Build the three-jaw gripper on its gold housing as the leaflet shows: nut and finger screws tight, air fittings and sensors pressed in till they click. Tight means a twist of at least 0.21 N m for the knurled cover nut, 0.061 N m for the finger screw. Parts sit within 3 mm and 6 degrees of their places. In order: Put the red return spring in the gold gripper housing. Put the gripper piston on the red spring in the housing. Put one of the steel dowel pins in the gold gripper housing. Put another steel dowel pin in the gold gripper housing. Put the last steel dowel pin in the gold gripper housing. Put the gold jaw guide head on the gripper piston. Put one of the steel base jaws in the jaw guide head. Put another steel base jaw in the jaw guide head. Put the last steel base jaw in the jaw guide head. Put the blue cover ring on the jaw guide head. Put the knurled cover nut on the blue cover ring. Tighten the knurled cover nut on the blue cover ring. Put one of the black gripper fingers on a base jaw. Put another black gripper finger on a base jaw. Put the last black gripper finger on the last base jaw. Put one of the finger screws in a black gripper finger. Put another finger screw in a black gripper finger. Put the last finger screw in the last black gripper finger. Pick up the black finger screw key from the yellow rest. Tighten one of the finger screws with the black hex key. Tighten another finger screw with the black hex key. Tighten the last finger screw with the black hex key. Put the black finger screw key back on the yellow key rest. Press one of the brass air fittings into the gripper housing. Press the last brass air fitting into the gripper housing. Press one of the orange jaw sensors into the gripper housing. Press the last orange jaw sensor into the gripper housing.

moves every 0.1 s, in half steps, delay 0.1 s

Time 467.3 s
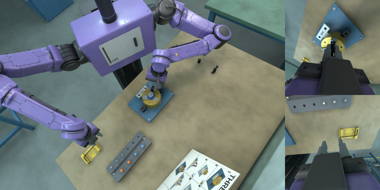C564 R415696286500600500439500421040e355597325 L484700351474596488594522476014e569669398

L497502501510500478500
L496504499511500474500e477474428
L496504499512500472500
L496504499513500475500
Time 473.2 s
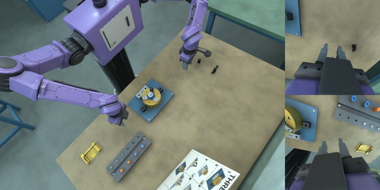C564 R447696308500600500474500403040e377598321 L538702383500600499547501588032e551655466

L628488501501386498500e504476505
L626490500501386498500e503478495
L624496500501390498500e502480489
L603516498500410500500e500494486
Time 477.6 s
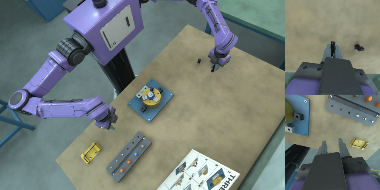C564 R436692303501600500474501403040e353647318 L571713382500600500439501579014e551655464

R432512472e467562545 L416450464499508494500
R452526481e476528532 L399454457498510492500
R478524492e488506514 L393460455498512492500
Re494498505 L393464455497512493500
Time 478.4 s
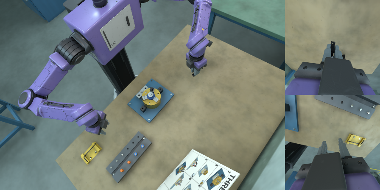C564 R424696299500600500474500403040e347660326 L537698368510599496450508586014e550647450

L391462454496512492500e480468428
L391464454496512492500e473470423
L393462455496512492500e468470420
L391460454496512492500e459464418
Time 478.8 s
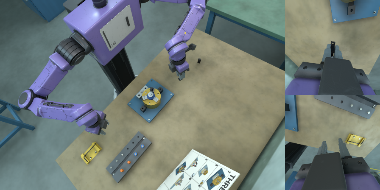C564 R424696299500600500474500403040e347660326 L517691359515599493457513589014e546642436

L390462455496510492500e454462419
L391462454496510492500e445464418
L390462455496512492500e438464421
L393462455495512494500e433468425
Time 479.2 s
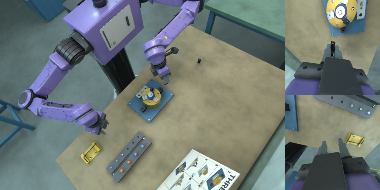C564 R424696299500600500474500403040e347660326 L498684351520598490464517592014e536635421

L396470457495512494500e432470433
L402484459495510494500e429484437
L419508466496508495500
L439532475495506497500
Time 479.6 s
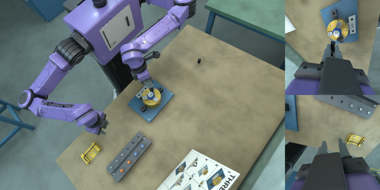C564 R424696299500600500474500403040e347660326 L479680343523596486471520594014e524631410

L466554486
L486568495e494544491
L498570499500502500500e501550496
L502564501
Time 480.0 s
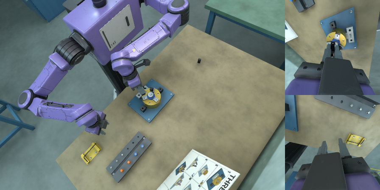C564 R424696299500600500474500403040e347660326 L473689341524596484473522594014e521638407

L502548501
L499534502
hold
L500506500
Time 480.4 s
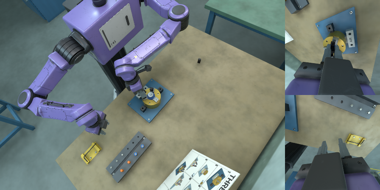C564 R424696299500600500474500403040e347659326 L473697341524596484474522594014e521641407

hold
hold
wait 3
L501500503
L500502507497500501500
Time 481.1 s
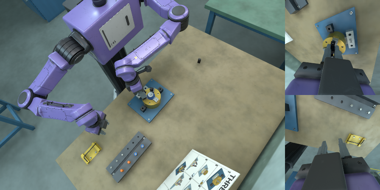C564 R424696299500600500474500403040e347659326 L473698341524596484474522594014e521642407

L499504509
L500506507
L499506504
L498504503
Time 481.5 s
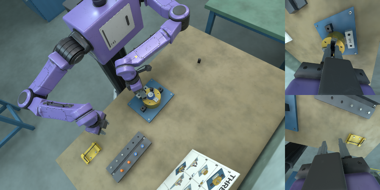C564 R424696299500600500474500403040e347659326 L473699342524596483474523594014e522642407

L496502502503500502500
L499502502508500510500
L500502500514500519500
L503504499516500526500
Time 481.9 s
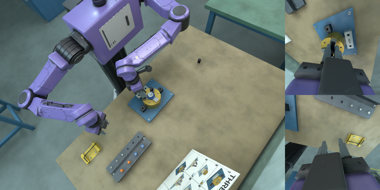C564 R424696299500600500474500403040e347659326 L473700342519597487473518595014e522643408

L503504499516500526500e509526508
L503504499517500524500
L503504499516500523500
L503504499510500517500
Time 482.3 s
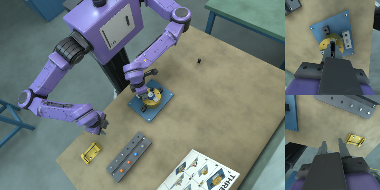C564 R424696299500600500474500403040e347659326 L473700341506600496471506596014e523646409

L503502499506500509500
hold
hold
L500500500
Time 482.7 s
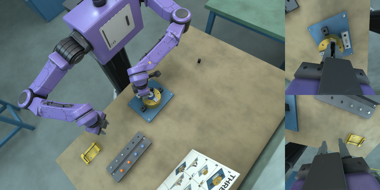C564 R424696299500600500474500403040e347659326 L474701341500600500471500596014e523648409

hold
hold
L502500501500500500518
hold
hold
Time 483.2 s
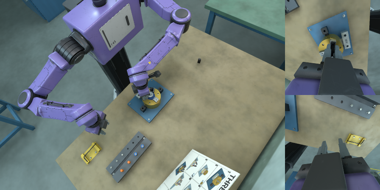C564 R424696299500600500474500403040e347659326 L474701341500600500471500596017e523648409

hold
L500500500
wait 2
L500482500
L502462501e501480498
L505432506e508462503
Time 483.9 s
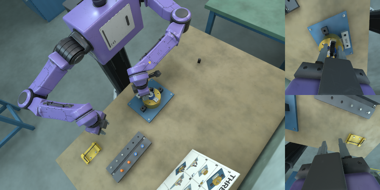C564 R424696299500600500474500403040e347659326 L474698341500600500471500596032e523646409

L519416515500496500500e521452512
L547434537500486500500e544460535
L578468559500476500500e569476565
R502498501 L599498575500470500500e582490586
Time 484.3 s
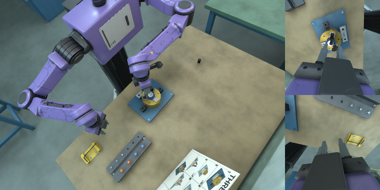C564 R424696299500600500474500403040e347659326 L479687345500600499466501594032e527640411

L607512581502468501500e581500597
L607518584502468501500e572506600
L606520583503468499500e563512606
L606522583503470499500e554508608
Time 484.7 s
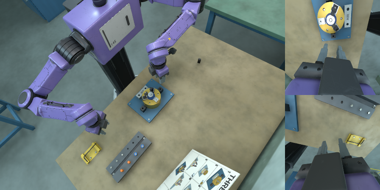C564 R424696299500600500474500403040e347659326 L500689361500600499447501585032e544640433

L607520581503468499500e545508611
L607520581502468501500e537508615
L606520583502468501500e529510617
L606522583503468499500e520510616
